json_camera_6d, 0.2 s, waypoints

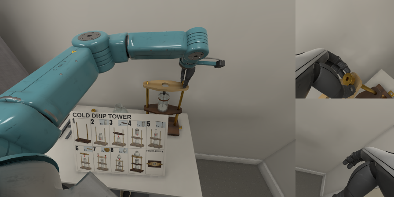R 706 118 250, 0 74 67, 55 -56 62, 86, tips 15 -4 124, 24 97 126, 6 97 125. L 165 -71 548, 0 75 66, -15 66 -74, 27, tips 15 -26 124, 24 -69 126, 6 -68 124. Base. Head 33 42. Camera 652, 0 -74 -67
{"right": {"position": [0.706, 0.118, 0.250], "rotation": [-0.837, -0.365, 0.408, 0.547, -0.560, 0.622], "gripper": 0.086, "thumb": [0.015, -0.004, 0.124], "index": [0.024, 0.097, 0.126], "middle": [0.006, 0.097, 0.125]}, "left": {"position": [0.165, -0.071, 0.548], "rotation": [0.988, 0.100, -0.118, -0.154, 0.656, -0.739], "gripper": 0.027, "thumb": [0.015, -0.026, 0.124], "index": [0.024, -0.069, 0.126], "middle": [0.006, -0.068, 0.124]}, "base": [0.000, 0.000, 0.000], "head": [0.574, 0.733]}

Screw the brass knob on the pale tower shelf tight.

{"right": {"position": [0.706, 0.118, 0.250], "rotation": [-0.838, -0.366, 0.405, 0.546, -0.562, 0.621], "gripper": 0.086, "thumb": [0.015, -0.004, 0.124], "index": [0.024, 0.098, 0.125], "middle": [0.006, 0.097, 0.125]}, "left": {"position": [0.165, -0.071, 0.547], "rotation": [0.939, -0.228, 0.258, 0.344, 0.630, -0.696], "gripper": 0.022, "thumb": [0.015, -0.029, 0.125], "index": [0.024, -0.063, 0.126], "middle": [0.006, -0.065, 0.125]}, "base": [0.000, 0.001, 0.000], "head": [0.572, 0.733]}
